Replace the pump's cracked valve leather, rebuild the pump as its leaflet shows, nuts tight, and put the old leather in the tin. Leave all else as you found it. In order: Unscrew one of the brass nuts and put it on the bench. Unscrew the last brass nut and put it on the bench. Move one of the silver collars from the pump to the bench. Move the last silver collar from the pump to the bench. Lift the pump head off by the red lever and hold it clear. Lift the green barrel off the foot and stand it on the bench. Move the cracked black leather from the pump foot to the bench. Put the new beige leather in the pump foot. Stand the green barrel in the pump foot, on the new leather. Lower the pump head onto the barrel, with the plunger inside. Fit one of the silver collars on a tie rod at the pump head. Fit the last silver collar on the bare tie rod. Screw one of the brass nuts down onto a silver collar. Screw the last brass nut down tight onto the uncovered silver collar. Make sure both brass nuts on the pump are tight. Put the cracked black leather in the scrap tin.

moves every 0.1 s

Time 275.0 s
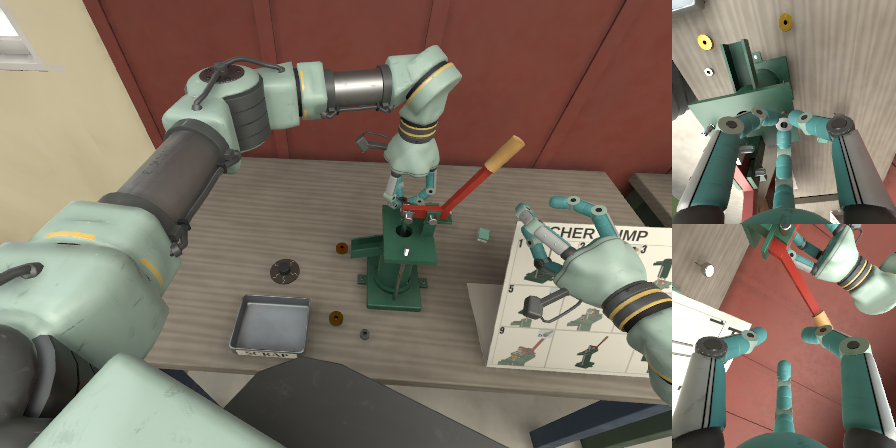C548 R574591333476512596497401511046t500469647i527515646m473516646e638573228 L532615368500600500474500597014t500515645i513493645m486492645e464555346 E526548

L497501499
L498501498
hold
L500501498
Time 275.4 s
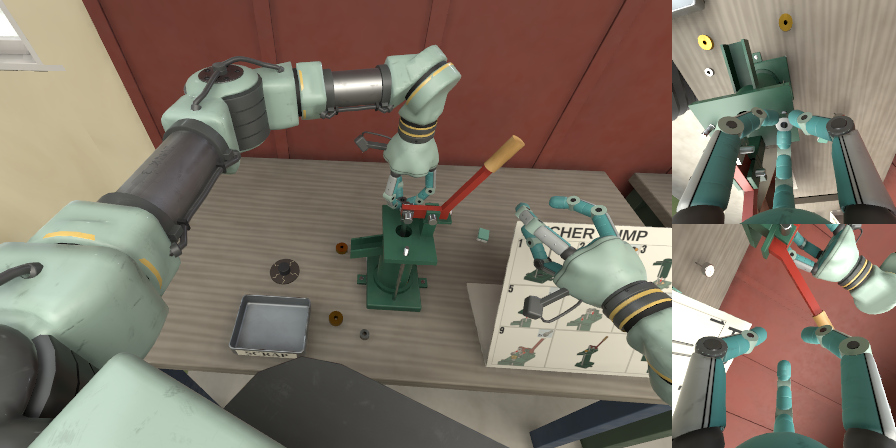C548 R574591333476512596497401511046t500469647i527515646m473516646e638572228 L531615368500600500474500597014t500515645i513493645m486492645e464555346 E526548

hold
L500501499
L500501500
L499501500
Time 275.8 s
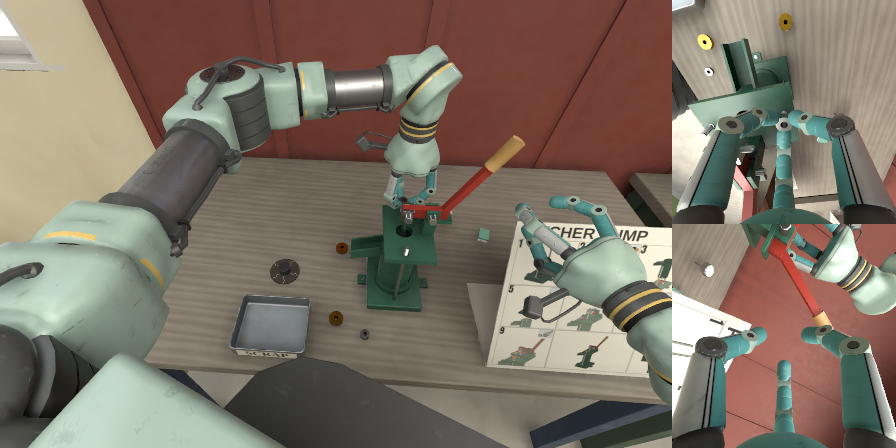C548 R574591333476512596497401511046t500469647i527515646m473516646e638572228 L532615368500600500474500597014t500515645i513493645m486492645e464555346 E526548

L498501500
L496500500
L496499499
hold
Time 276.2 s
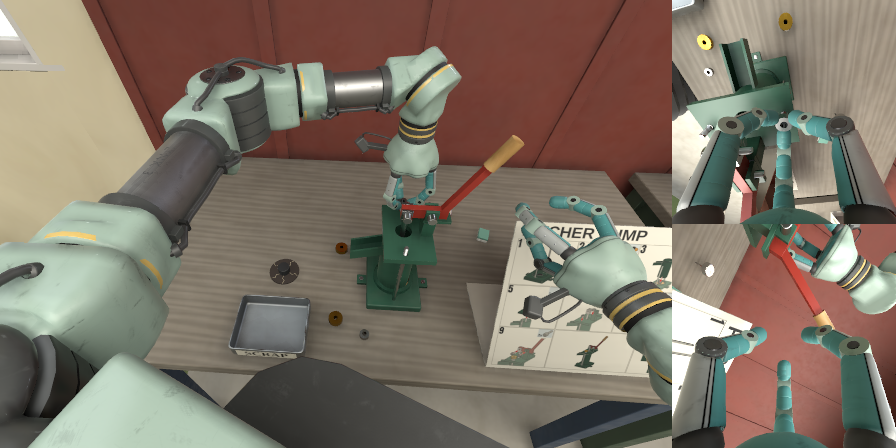C548 R574591333476512596497401511046t500469647i527515646m473516646e637572228 L532615368500600500475500597014t500514645i513492645m486492646e464555346 E526548

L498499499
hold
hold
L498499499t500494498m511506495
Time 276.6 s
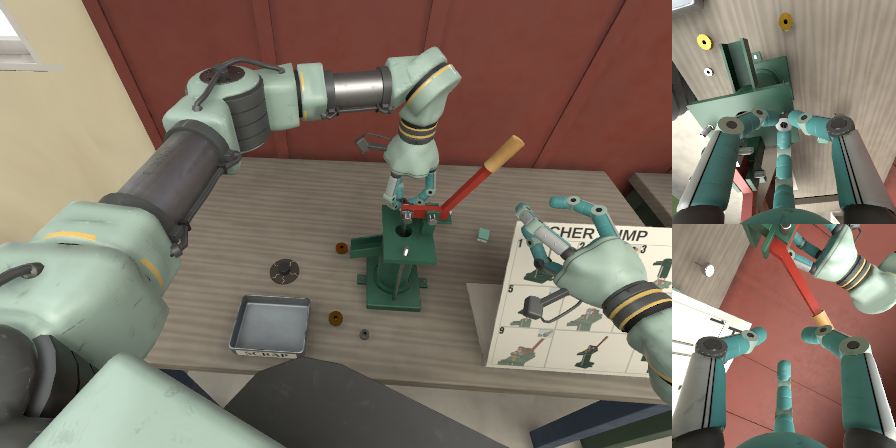C548 R574591333476512596497401511046t500469647i527515646m473516646e637572228 L532615367500600500475500597014t500514645i513492645m486492646e464555346 E526548

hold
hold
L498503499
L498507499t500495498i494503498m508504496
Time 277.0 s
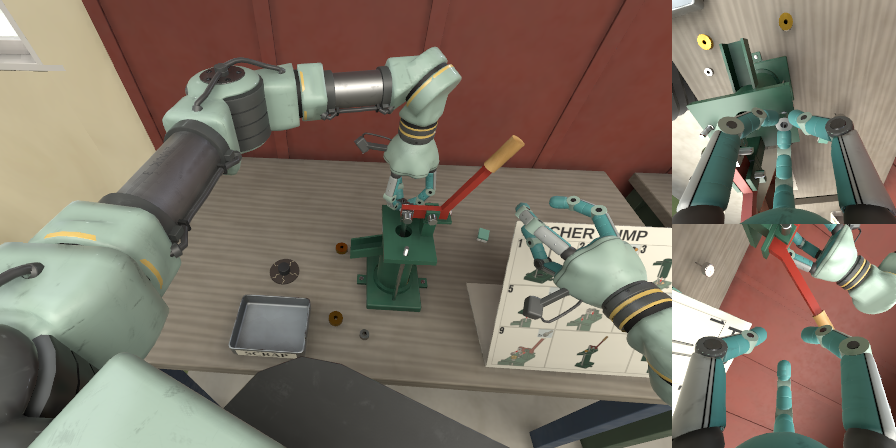C548 R574591333476512596497401511046t500469647i527515646m473516646e637572228 L532616367500600500474500597014t500514646i513493645m486492646e464555346 E526548

L498510499t500498499i498501499m503502499
L498510499t500501500i501500500m499500500
Lt500502500i502499500m498499500
Lt500503500i503498500m498498500
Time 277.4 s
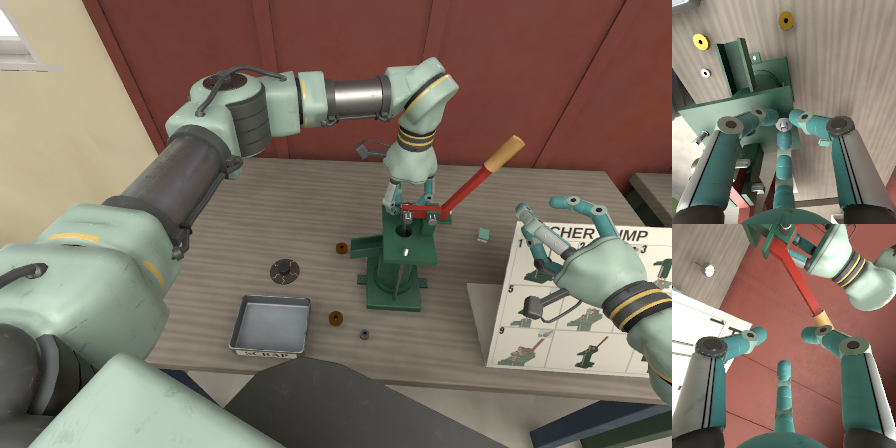C548 R574591333476512596497401511046t500469647i527515646m473516646e638572228 L532619367500600500474500597017t500516646i514492646m484491646e464558346 E526548

Lt500504500i504498500m497498500
Lt500506500i505497500m495497500
Lt500505500
Lt500504501i503498501m498498500
